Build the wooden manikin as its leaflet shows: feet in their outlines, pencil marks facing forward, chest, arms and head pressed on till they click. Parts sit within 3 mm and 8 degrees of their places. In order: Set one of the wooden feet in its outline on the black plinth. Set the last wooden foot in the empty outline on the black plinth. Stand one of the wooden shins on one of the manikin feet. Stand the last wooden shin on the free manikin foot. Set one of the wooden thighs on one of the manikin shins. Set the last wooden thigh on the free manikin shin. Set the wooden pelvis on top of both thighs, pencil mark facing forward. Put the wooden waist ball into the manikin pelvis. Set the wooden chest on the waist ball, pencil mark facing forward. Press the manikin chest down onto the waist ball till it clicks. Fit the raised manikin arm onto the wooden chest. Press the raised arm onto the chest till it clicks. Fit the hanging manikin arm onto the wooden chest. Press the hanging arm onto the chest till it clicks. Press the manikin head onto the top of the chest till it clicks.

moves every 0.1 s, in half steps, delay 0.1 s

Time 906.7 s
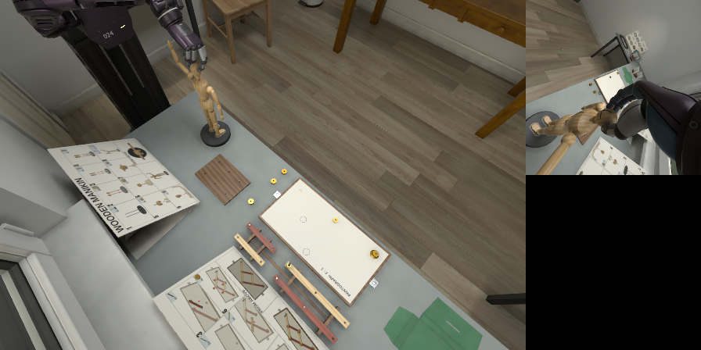C563 R447634412491597477587497452023t511520604i520555605m506557605r491536547l482535543e367582410

R501500504500510500500t504529489i498485495m499485494
R503500503499512498500t505534485i497482493m499483492
R503498503499510498500t505534485m499482492
R501498502500508500500i497482493
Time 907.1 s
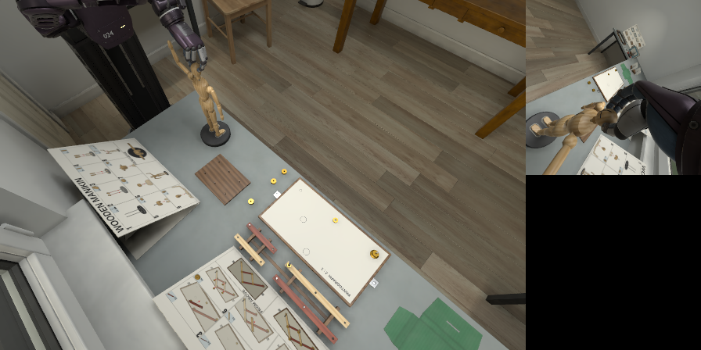C563 R448634412490597477584496446021t512522604i519555605m505557605r491536547l482535543e369582412

hold
R500506503
R500510503
R500516503
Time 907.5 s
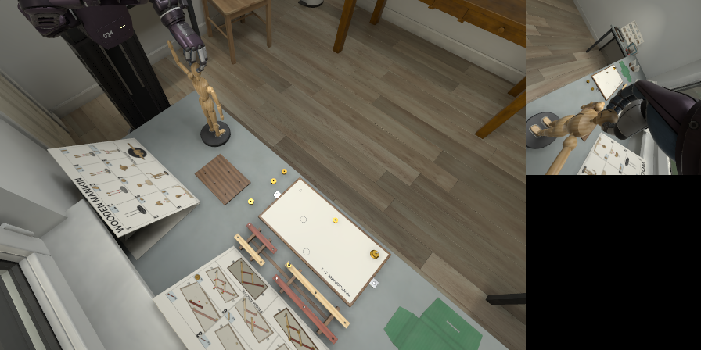C563 R448634412489597478583496444021t512522604i519555605m503556605r491536547l482535543e369582412

R500520503
R498524501
R500528500
R500530500
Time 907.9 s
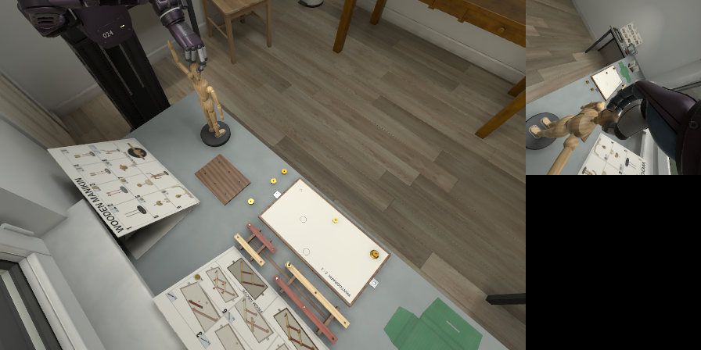C563 R448634412490597477583495444021t511522604i519555605m503557605r491536547l482535543e369582412

R500532500
hold
hold
R502528499
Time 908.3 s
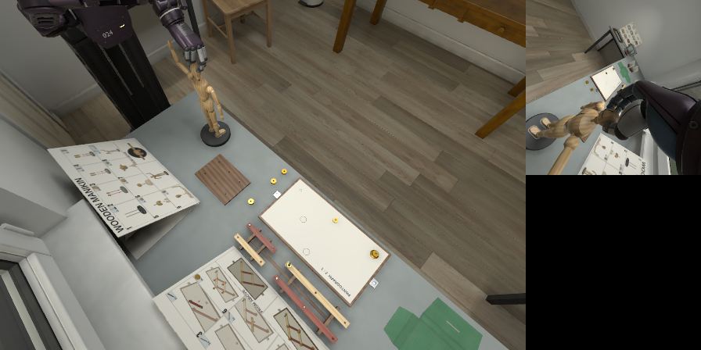C563 R447634412491597477583495444021t510522604i519555605m503557605r491536547l482535543e369583412

R502524499
R502520499
R502518499
hold
hold
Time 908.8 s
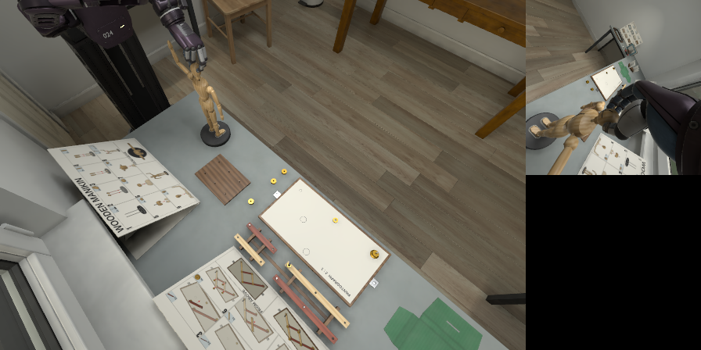C563 R448634412490597477583495444021t510522604i519555605m503557605r491536547l482535543e369583412

R501510502
R501502502
R500496500
R498492501
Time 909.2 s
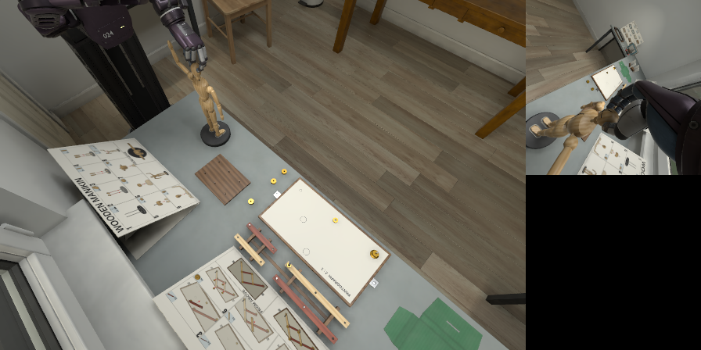C563 R448634412489597478583497444021t511522604i520555605m503556605r491536547l482535543e369583412

R498492504505496496500
R498494507509496495500
R498498504507496496500
hold
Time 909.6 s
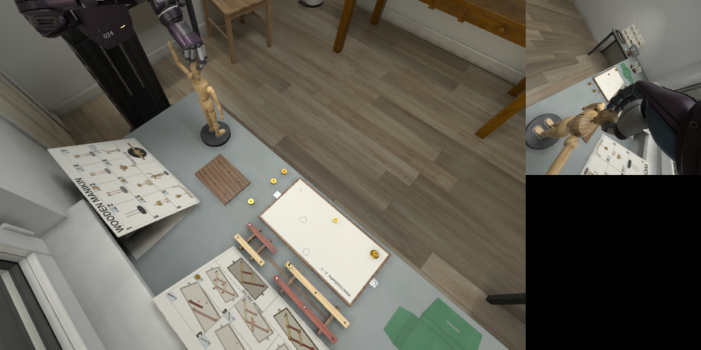C563 R447633413491598481584497446021t512522604i520555605m503556605r491536547l482535543e368583411

hold
Rt504534485i498483494
hold
hold
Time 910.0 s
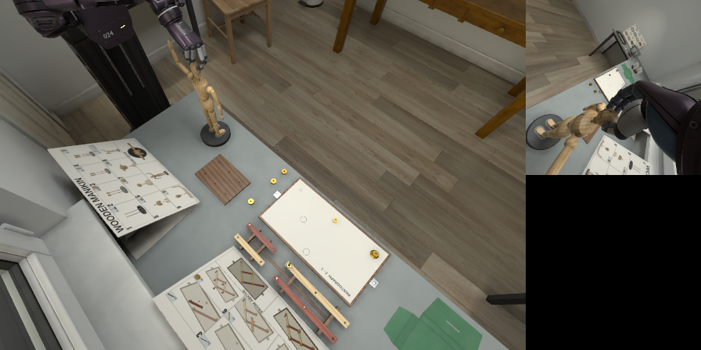C563 R448633413492598482584497446021t512522604i520555605m503556605r491536547l482535543e367583410

hold
hold
hold
R498500501
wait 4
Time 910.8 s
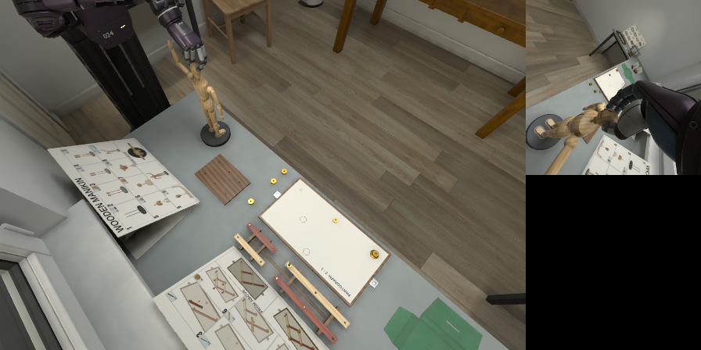C563 R447633412492598482584497446021t511522604i520555605m503556605r491536547l482535543e367583410

R500502503
R500506503
R500508503
R500508503
R500508503e501496504
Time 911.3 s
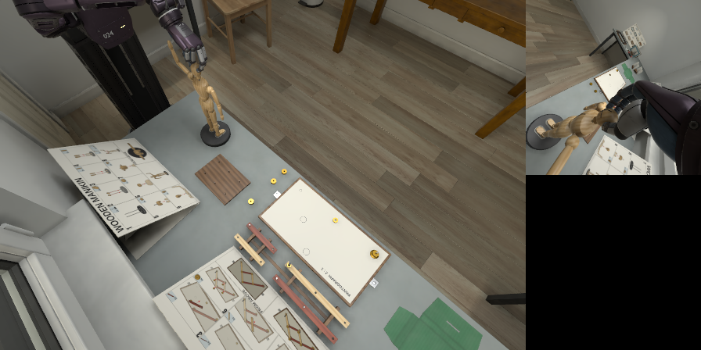C563 R448634412492598482584497446021t511522604i520555605m503556605r491536547l482535543e367583410

R498508504e501496504
R500498503e500502497
Rt503533485
hold
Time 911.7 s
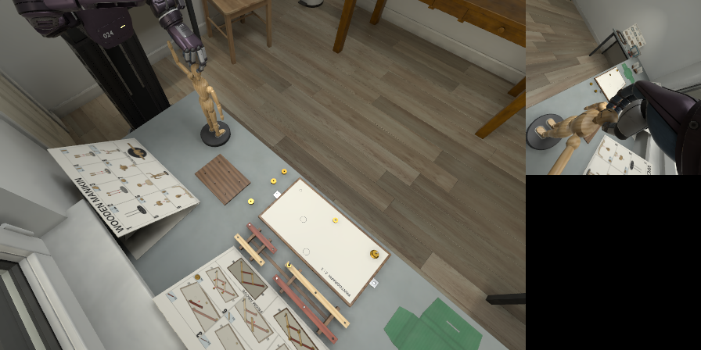C563 R448634412492598482584497446021t511522604i520555605m503557605r491536547l482535543e368583410

hold
hold
hold
R500504503
R498510504
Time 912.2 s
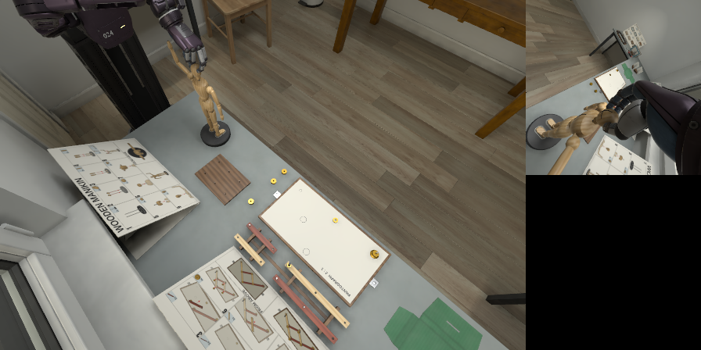C563 R448634412492598482584497446020t510522604i520555605m503557606r491536547l482535543e368583410

R498514504
R500516503t506533485m501481491
R501516502
R500518503
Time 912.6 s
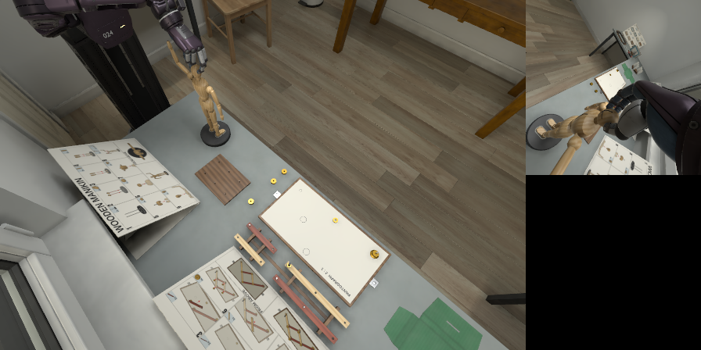C563 R447636413492598481584497446020t509522604i520555605m503557605r491536547l482535543e368584409

R498520501
hold
R500514500
Rt508533485
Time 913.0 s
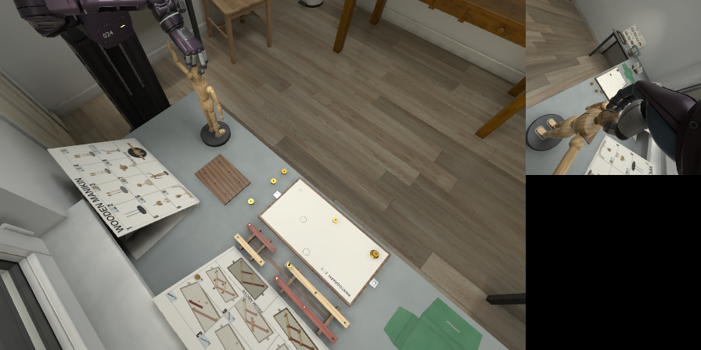C563 R447637413492598481584496446020t509522604i520555605m503557605r491536547l482535543e368585409

R500510503
R500506500
R500502500
R500500500
R500500503
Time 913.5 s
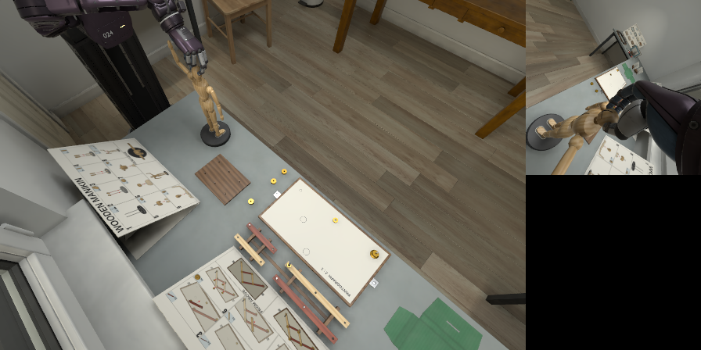C563 R447637412492598482584497446020t510522604i520555605m503557605r491536547l482535543e368585409

hold
hold
R500500503500504500500
R500500503500508500500
